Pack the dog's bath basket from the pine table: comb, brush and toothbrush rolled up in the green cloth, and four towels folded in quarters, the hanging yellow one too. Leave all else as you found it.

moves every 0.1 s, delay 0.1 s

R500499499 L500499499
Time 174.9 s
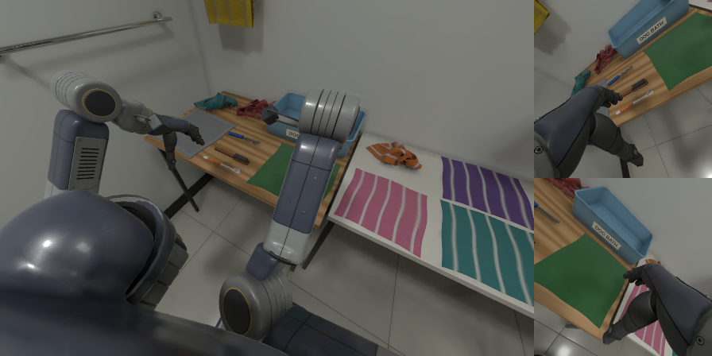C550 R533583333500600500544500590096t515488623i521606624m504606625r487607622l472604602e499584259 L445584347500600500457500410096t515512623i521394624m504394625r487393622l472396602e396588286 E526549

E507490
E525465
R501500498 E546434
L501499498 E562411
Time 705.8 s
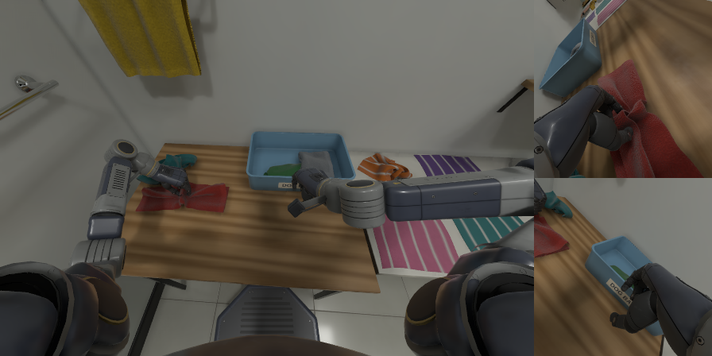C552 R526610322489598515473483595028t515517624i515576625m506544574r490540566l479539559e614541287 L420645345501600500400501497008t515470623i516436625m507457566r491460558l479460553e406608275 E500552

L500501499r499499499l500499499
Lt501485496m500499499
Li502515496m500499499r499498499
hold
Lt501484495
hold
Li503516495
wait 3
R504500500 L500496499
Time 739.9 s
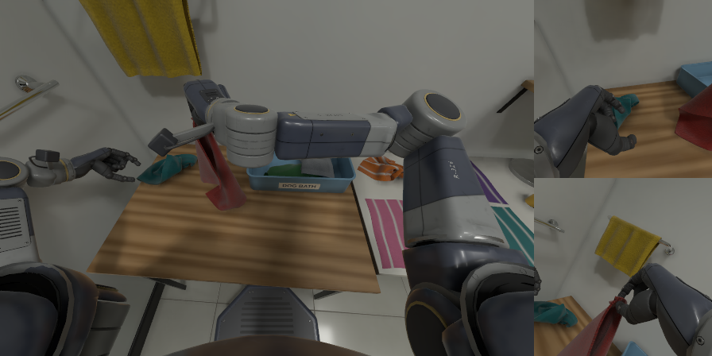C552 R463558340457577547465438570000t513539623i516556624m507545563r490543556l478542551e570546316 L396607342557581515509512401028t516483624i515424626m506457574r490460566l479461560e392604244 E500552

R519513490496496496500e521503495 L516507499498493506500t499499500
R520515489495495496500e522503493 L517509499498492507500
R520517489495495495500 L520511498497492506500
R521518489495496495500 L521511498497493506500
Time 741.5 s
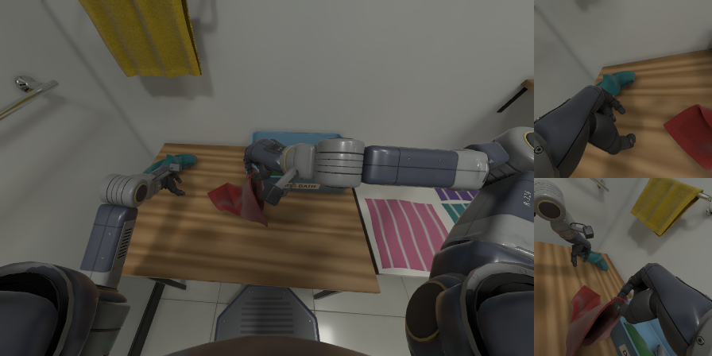C552 R494587322472594517435468569000t515538624i517555624m507545563r490543556l478542551e604553300 L427627340520596517546506411025t515481624i515425626m506457574r490460566l479461560e409619243 E500552

R512511492498497496500 L517508497498495504500
R507507495 L510504498499497502500
R502502498 L503501498
hold
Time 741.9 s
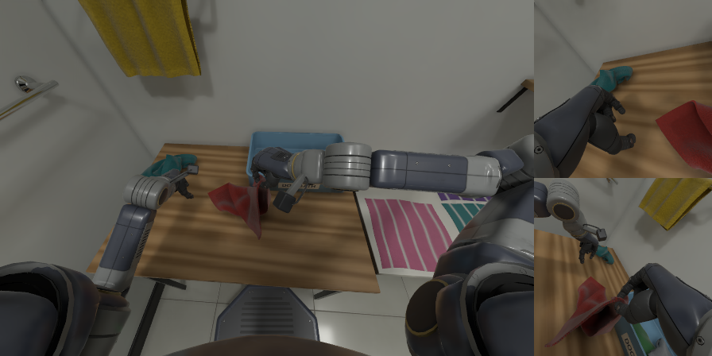C552 R498591320475596514432472568000t515537624i517555624m507545563r490543556l478542551e608553296 L432629339515598515550506414025t515481624i515425626m506457574r490460566l479461560e412621245 E500552

hold
hold
hold
hold
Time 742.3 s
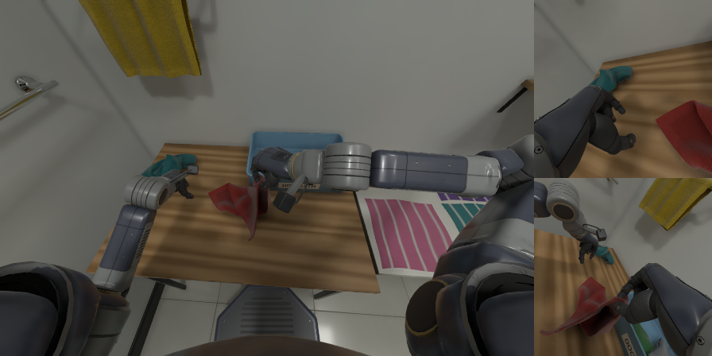C552 R498591320475596514432472568000t515537624i517555624m507545563r490543556l478542551e608553296 L432630339515598515550506414025t515481624i515425626m506457574r490460566l479461560e412621245 E500552

hold
hold
hold
hold
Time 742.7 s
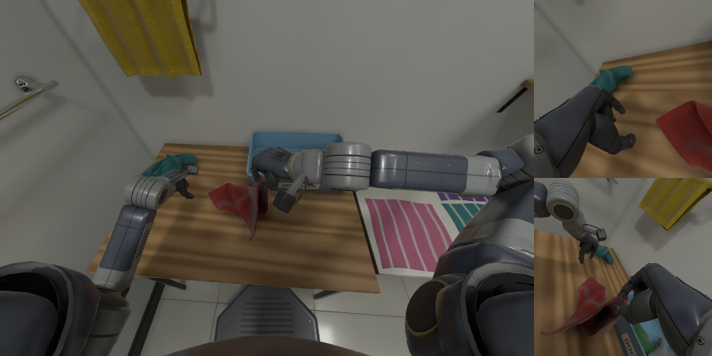C552 R498591320475596514432472568000t515537624i517555624m507545563r490543556l478542551e608553296 L432630339515598515550506414025t515481624i515425626m506457574r490460566l479461560e412621245 E500552

hold
hold
hold
hold
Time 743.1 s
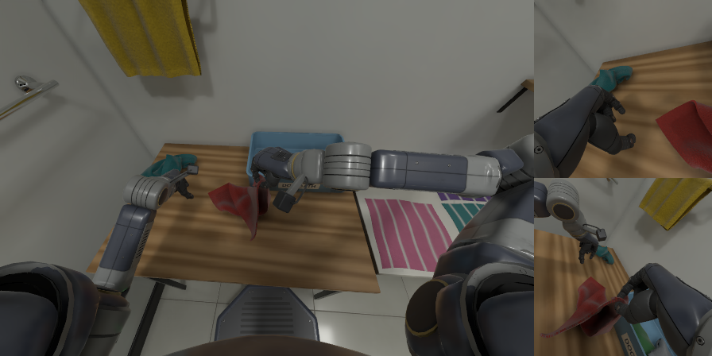C552 R498591320475596514432472568000t515537624i517555624m507545563r490543556l478542551e608553296 L432630339515598515550506414025t515481624i515425626m506457574r490460566l479461560e412621245 E500552

hold
L511504501499499501500t500499500
L521509504498498501500i500502500e502500514
L523512504498498501500i500501500e502500515
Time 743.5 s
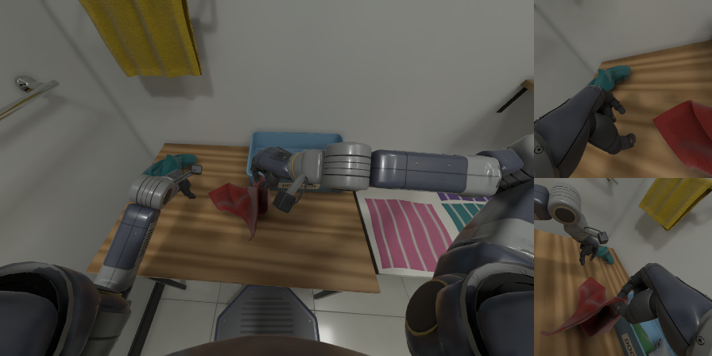C552 R498591320475596515432472568000t515537624i517555624m507545563r490543556l478542551e608553297 L436631340515598514551505414025t515481624i515426626m506457574r490460566l479461560e413622246 E500552

L520512504498498502500i500502500e504501514
L518512503498498502500i500500499
L516511502498498501500t500499500i500500499
L514512502498498501500i500499500
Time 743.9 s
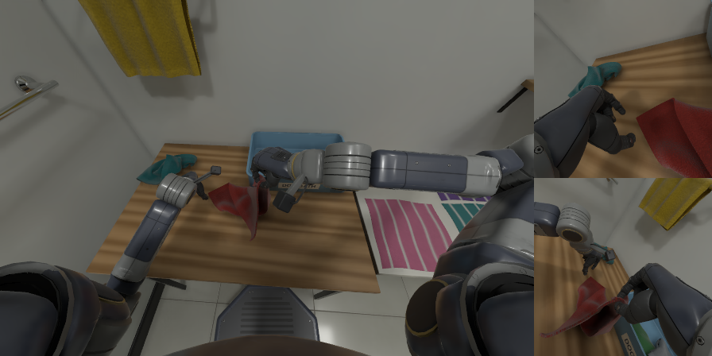C552 R498591320475596514432472568000t515537624i517555624m507545563r490543556l478542551e608553296 L444636342512599512554503416024t515480624i515427625m506457574r490460566l479461560e415622252 E500552

L512512502498498501500i500500501
L510513501
L508514501
L505514500
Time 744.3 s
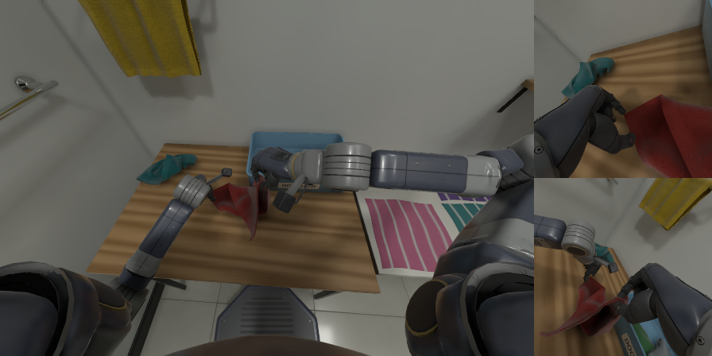C552 R498591320475596514432472568000t515537624i517555624m507545563r490543556l478542551e608553296 L449642343511599509555502417023t515480624i515427626m506457574r490460566l479461560e417623255 E500552

L504511500
L502508500e499499500
L501505499e498499500
L499503499e500500499
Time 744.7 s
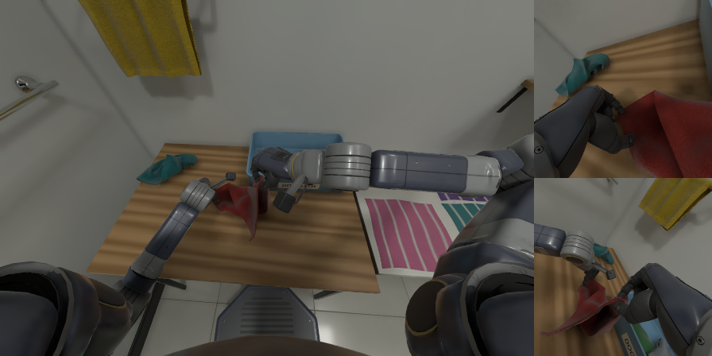C552 R498591320475596514432472568000t515537624i517555624m507545563r490543556l478542551e608553296 L450647343511599510555502417023t515480624i515427626m506457574r490460566l479461560e419624254 E500552

L500502499
L500502499
hold
Li499500499
hold
Li500501499
Lt500495499i501506499m500500499l500500499
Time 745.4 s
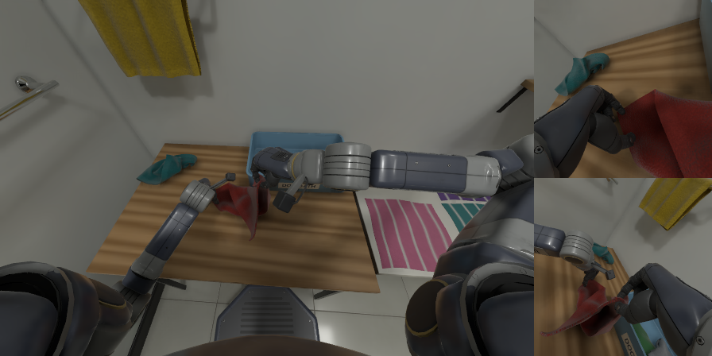C552 R498591320475596514432472568000t515537624i517555624m507545563r490543556l478542551e608553297 L450647343511599510555502417023t515480624i515427625m506457574r490460566l479461560e419624253 E500552

Lt500490499i501510499m500500497r500500497l501500497
L500502499500500501500t500487498i501512498
Lt501489498i501510498m500500497r500500497l501499497
Lt501491498i501508498m500500497r500500497l501500497
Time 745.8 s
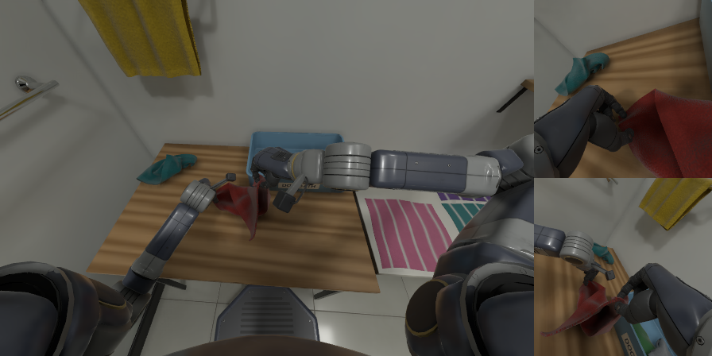C552 R498591320475596514432472568000t515537624i517555624m507545563r490543556l478542551e608553297 L450648343510599510555502417008t516470623i516438623m507457572r490460563l479461557e419624253 E500552

Lt500494499m500500497l500500498
Lt500496499i500504500m500500497r500500497l500500498
Lt500496499i500503500m500500497r500499497l500500498
Lt500496499i500504499m500500497l500499498
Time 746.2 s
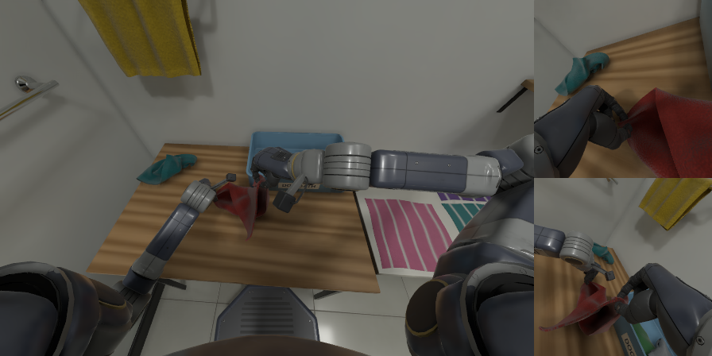C552 R498591320475596514432472568000t515537624i517555624m507545563r490543556l478542551e608553297 L450648343510599509555502417000t516464622i517444623m507457568r490460560l479461554e419624253 E500552

Lt500495499i501504499m500500497r500499498l500499498
L500500499501500500500i501504499r500499498
Lm500499498l500499499
Lt499495499i500505499r500499499l500499499
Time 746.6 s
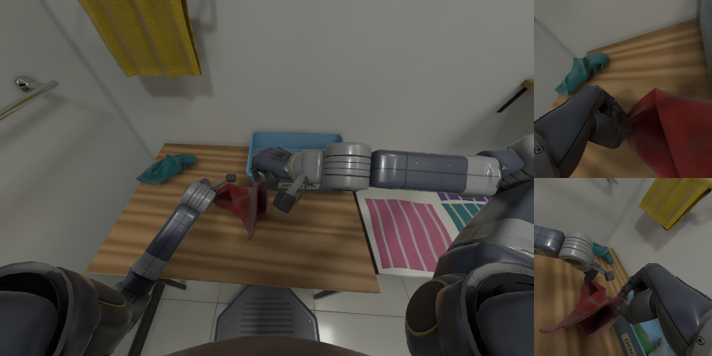C552 R498591320475596514432472568000t515537624i517555624m507545563r490543556l478542551e608553297 L450648343510599510555503417000t517463622i517444623m507457564r490459557l478459552e419624253 E500552

Lm500499499r500499499l500499499
Lt500494499
Li501506498r499499499
Lt500493498
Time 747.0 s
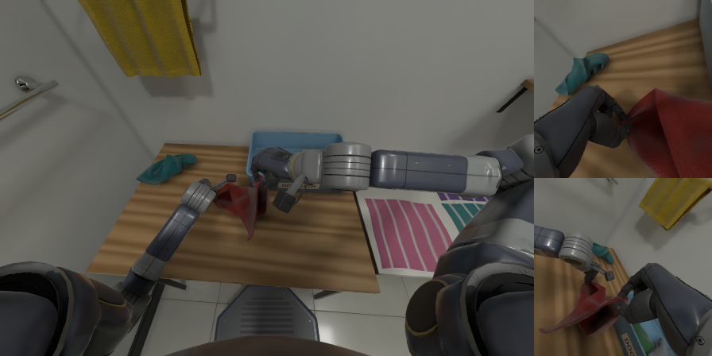C552 R498591320475596514432472568000t515537624i517555624m507545563r490543556l478542551e608553297 L450648343510599510555503417000t516463623i516445623m507455563r490458556l478458551e419624253 E500552

L499500500500500501500i501507498
hold
hold
L500501499t500492498i501507498
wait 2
Li501508497
Lt500491497
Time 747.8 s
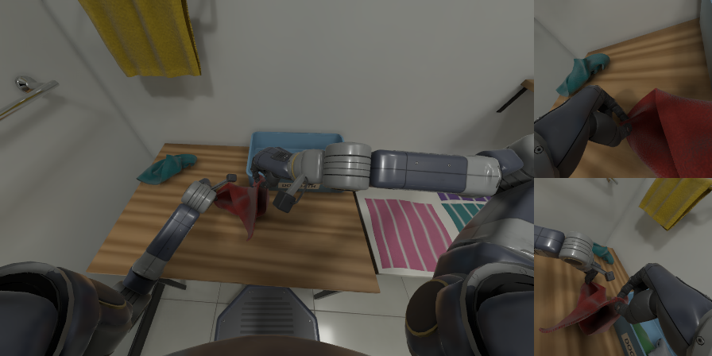C552 R498591320475596514432472568000t515537624i517555624m507545563r490543556l478542551e608553297 L450648343509599510555503417000t516462623i516445624m507455563r489457556l478458551e419624253 E500552

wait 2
R499501500 L499491499502501501500
R498503500 L498482498504501502500
R498504500 L498477498504501502500
R498504500499500500500 L498476498504502503500
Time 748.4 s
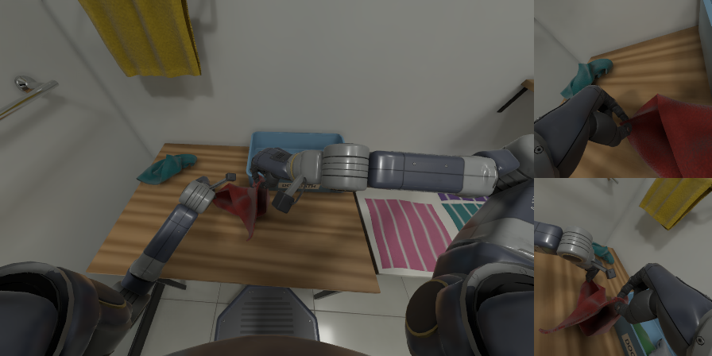C552 R498592320475596514432472568000t515537624i517555624m507545563r490543556l478542551e608554297 L450643343508599514554507416000t516462623i516445624m507455563r489457556l478458551e419624253 E500552

R498505501498500501500e498501502 L498475499505503503500e491495505
R497506501497500501500 L497475499506504503500
R496507501497501502500 L496474498506504503500
R496508501497501502500 L495474498505504503500
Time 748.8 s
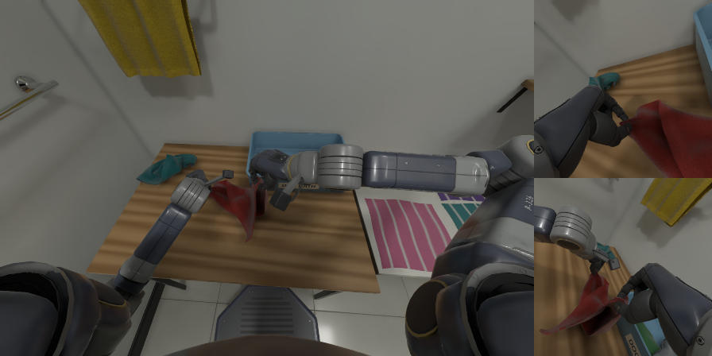C552 R497595321474596511432474569000t515537624i517555624m507545563r490543556l478542551e607555298 L448632343504598521550516415000t516462623i516445624m507455563r489457556l478458551e416622254 E500552

R496508502496501502500 L494474498505504503500
R495509502496501502500 L494473498506504503500e489493503
R494510502497501502500 L494473498506504503500e488492504
R494510502497501501500 L493472499506504504500e489492504
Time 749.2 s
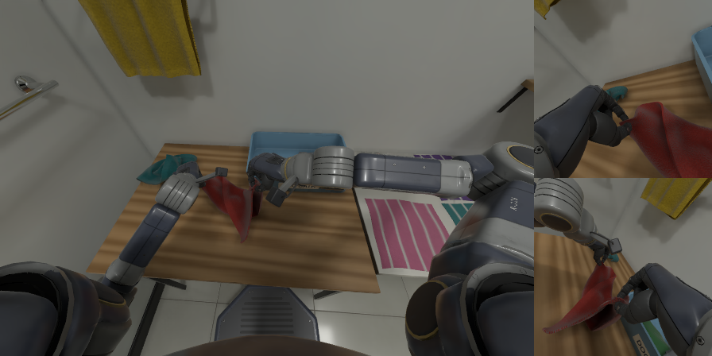C552 R494599322471596506434475571000t515537624i517555624m507545563r490543556l478542551e606559299 L446620343501596529544526414000t516462623i516445624m507455563r489457556l478458551e412620255 E500552

R494509503496500501500 L493472499506504503500e489492504
R494509502496500502500 L493472499506504503500e489491505
R493509503497501502500 L494472498506504503500e489491505
R493509503497501502500 L494472498506504503500e489490505
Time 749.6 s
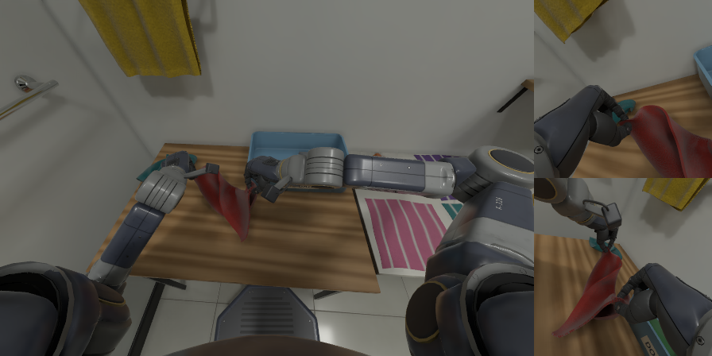C552 R491603323469595501435478573000t514537624i517555624m507545563r490543556l478542551e604562300 L443608343498593537537535414000t516462623i516445624m507455563r489457556l478458551e407616257 E500552

R493510503497501502500 L494471499506504503500e489489506
R492510503496501502500 L494471499506504504500
R491509504496501503500 L495470498506504503500
R490509504496502504500 L495467498506504503500
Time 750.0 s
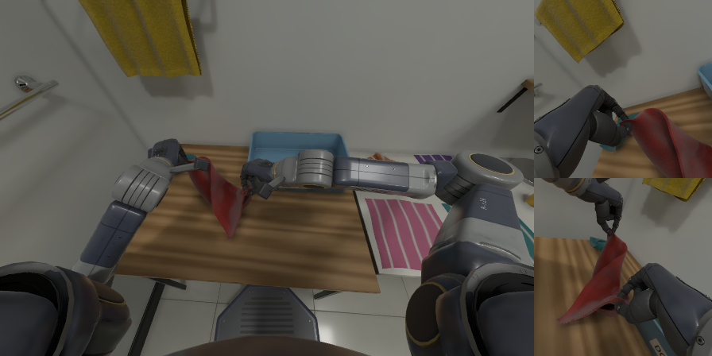C552 R488608325466594496437480575000t514537624i517555624m507545563r490543556l478542551e601567302 L440595343496589545529545415000t517461623i516444624m507455563r489457556l478458551e402612259 E500552

R488510504495502504500 L494464499507504503500e486483509
R487511506495502504500 L494462499507505503500e484480508
R485512506495502504500 L494460499507505503500e485479509
R484511506496502504500 L494460499507504503500e486479510
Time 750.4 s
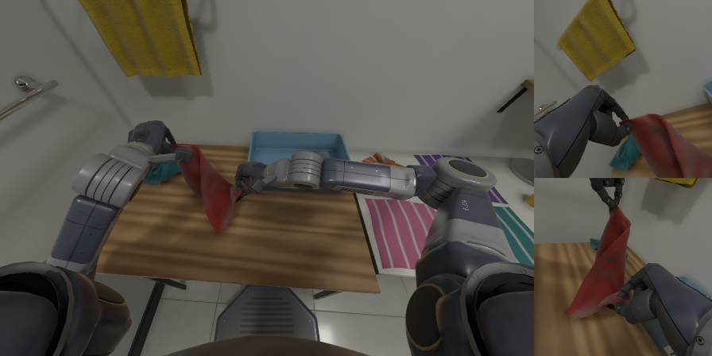C552 R482612327460591490440482578000t514537624i517555624m507545563r490543556l478542551e598573303 L437579343496584554522554418000t517461623i516444624m507455563r489457556l478458551e396605263 E500552

R484511507496501504500 L495460499507504503500e487479509
R484511507495501504500 L495461499507505503500e489480506
R485510506495502504500 L495464499507505503500e490483504
R486509505496502504500 L495467499507504503500e492486503
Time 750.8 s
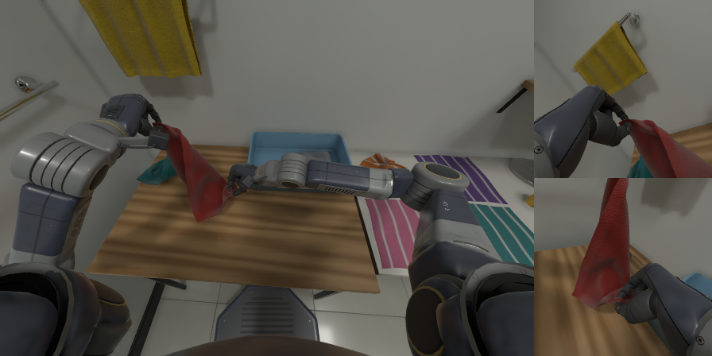C552 R474618330455588484443485581000t514537624i517555624m507545563r490543556l478542551e592578305 L435562343496578563513563423000t517461623i516444624m507455563r489457556l478458551e390595267 E500552

R488507505496502504500 L496471498508504503500e494491498
R490505504495502505500 L497477498508504503500
R493504503495502505500 L498484499507505503500
R496503502496502504500 L499490499506504503500
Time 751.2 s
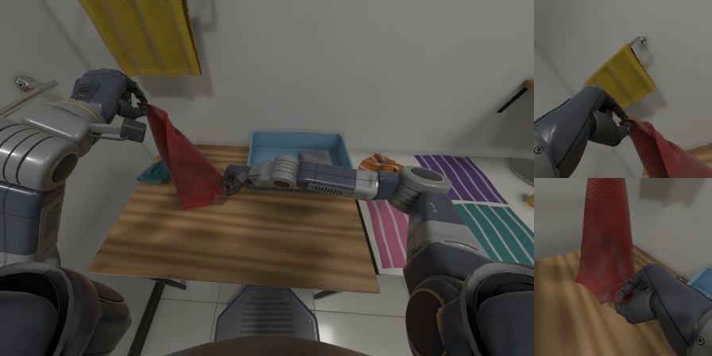C552 R469621332448583479446487583000t514538624i517555624m507545563r490543556l478542551e587582306 L433551344497570571505571430000t517461623i516444624m507455563r489457556l478458551e388591266 E500552

R500501501497501503500t502507498i500496499m500500502r500499502l500499501 L500495498504502502500
Rt502499500i499503501m500499504r500498506l501498505
R503499499499500501500t501486501i498515501m500499509r500498509l501498508
R503499499499500501500t501493501i498508501m500499505
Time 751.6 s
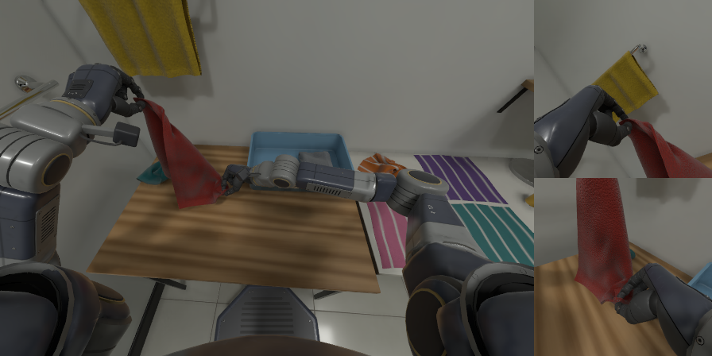C552 R468621333445580477447489584000t514536624i517557625m507544566r490541560l479540554e587584306 L432549344497567574502574433000t517461623i516444624m507455563r489457556l478458551e388593264 E500552

R503499499499500501500t500487500i498513500m500500503r500499504 L501499499
R504498498499500502500t500497500i499503500m499500502r500500502l500500502
R509495497498502503500t500490500i500510500e510499495
R514491496498503504500t500498500i500502500m500500502
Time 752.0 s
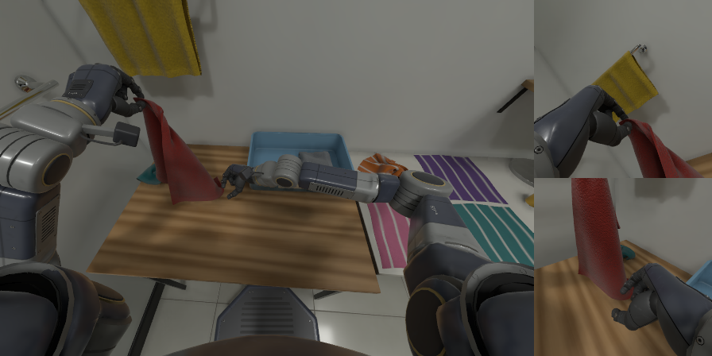C552 R470620333443578475448489585017t515524624i515570625m506543571r490540566l479539559e589584305 L433549344497567574502574433000t517461623i516444624m507455563r489457556l478458551e388593264 E500552

R521487494497503505500t500490500i500509500m500500502
R523486493497503504500i500507500m500500502
R516490495498502502500
hold
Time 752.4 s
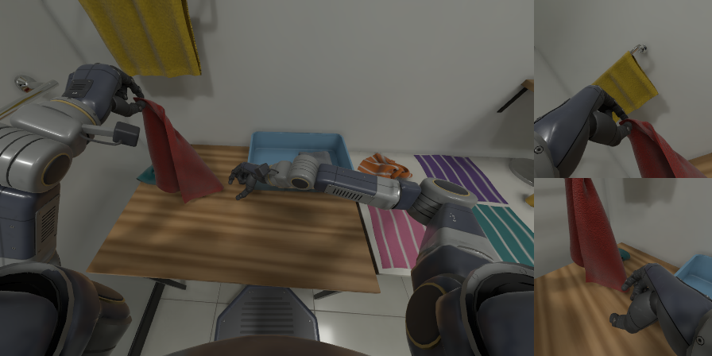C552 R478615331437574475453489588031t515515625i515579625m506543574r490540566l479539560e597584299 L432549344497567574502574433000t517461623i516444624m507455563r489457556l478458551e388593264 E500552

hold
hold
hold
hold
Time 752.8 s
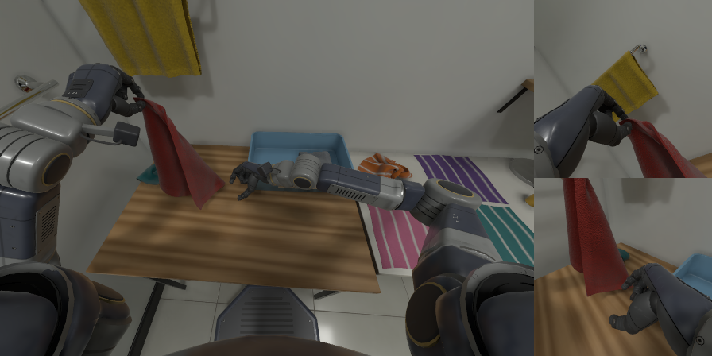C552 R478615331437574475453490588033t515514624i515580625m506543574r490540566l479539560e599584298 L433549344497567574502574433000t517461623i516444624m507455563r489457556l478458551e388593264 E500552

hold
L501499499
hold
hold
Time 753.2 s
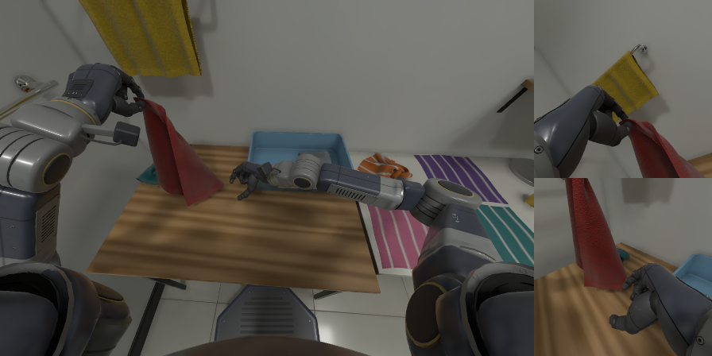C552 R478615331437574475453490588033t515514624i515580625m506543574r490540566l479539560e598584298 L433549344497567574502574433000t517461623i516444624m507455563r489457556l478458551e388593264 E500552

hold
hold
hold
hold
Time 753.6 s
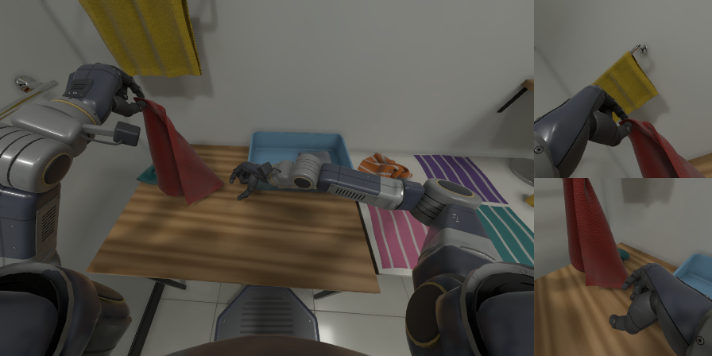C552 R478615331437574475453490588033t515514624i515580625m506543574r490540566l479539560e598584298 L433549344497567574502574433000t517461623i516444624m507455563r489457556l478458551e388593264 E500552

hold
hold
hold
hold
